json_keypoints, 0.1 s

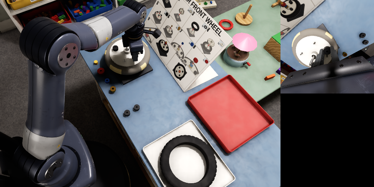R 518 229 131, -1 0 -100, -33 -94 0, 23. Base. Camera 249 -266 843, 24 41 -88, 86 -51 0
{"arm": {"points": [518.6, 229.1, 250.7, 524.8, 249.5, 130.7, 510.8, 209.0, 130.8]}, "base": [0.0, 0.0, 0.000]}

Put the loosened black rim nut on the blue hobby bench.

{"arm": {"points": [498.2, 213.8, 243.0, 504.2, 221.5, 123.0, 490.6, 206.8, 123.0]}, "base": [0.0, 0.1, 0.000]}
